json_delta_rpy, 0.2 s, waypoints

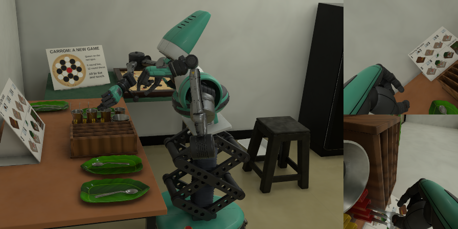R 520 -10 157, 86 6 -51, -2 100 7, 8, tips 15 30 125, 15 63 125, 7 43 74, -10 40 66, -21 39 59. L 370 330 350, 47 -9 -88, -87 14 -48, 8, tips 15 -30 125, 15 -63 126, 7 -44 74, -10 -40 66, -21 -39 59. Base. Camera 612 1767 816, -23 -90 -36, -97 23 4

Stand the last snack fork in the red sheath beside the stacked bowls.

{"right": {"position": {"x": -2.0, "y": 0.2, "z": 5.8}, "rotation": {"roll": 0.0, "pitch": 0.1, "yaw": 0.0}, "grip": 0.09, "thumb": {"thumb_x": 0.0, "thumb_y": 0.5, "thumb_z": -0.3}, "index": {"index_x": -0.3, "index_y": 0.7, "index_z": 0.4}, "middle": {"middle_x": 0.0, "middle_y": 0.1, "middle_z": 0.2}, "ring": {"ring_x": 0.0, "ring_y": 0.1, "ring_z": 0.0}, "little": {"little_x": 0.3, "little_y": -0.1, "little_z": 0.1}}, "left": {"position": {"x": 0.3, "y": -0.2, "z": -0.4}, "thumb": {"thumb_x": -0.1, "thumb_y": -0.1, "thumb_z": 0.0}, "index": {"index_x": -0.4, "index_y": -0.6, "index_z": 0.1}, "middle": {"middle_x": -0.1, "middle_y": 0.0, "middle_z": 0.1}, "ring": {"ring_x": 0.0, "ring_y": 0.0, "ring_z": -0.3}, "little": {"little_x": -0.1, "little_y": -0.4, "little_z": -0.4}}, "base": {"forward": 0.0, "left": 0.1, "turn_left": 0.0}}
